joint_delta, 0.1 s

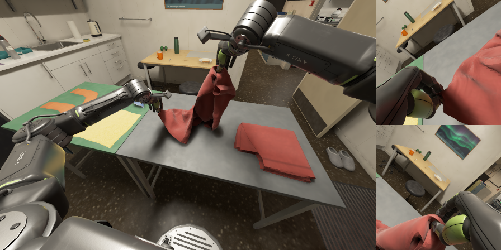R joints 111 15 -87 79 -117 67 -124, 618 35 1151, 33 9 -94, 91 25 34, 0, tips 18 47 121, 19 61 126, 4 57 125, -13 51 121, -28 53 109. L joints 70 57 -65 100 48 -73 53, 579 311 920, 8 1 -100, -98 -18 -8, 0, tips 13 -52 119, 24 -58 127, 3 -55 125, -12 -49 122, -28 -51 110. Torso joints 360. Base. Head 15 44. Camera 103 24 1332, 70 19 -69, 26 -97 0

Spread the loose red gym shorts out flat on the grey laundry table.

Rt503529482i501473488m500488494r500500500l500500500 L502501501499503499497500t507475483i495527488m501511494r500500500l500500500
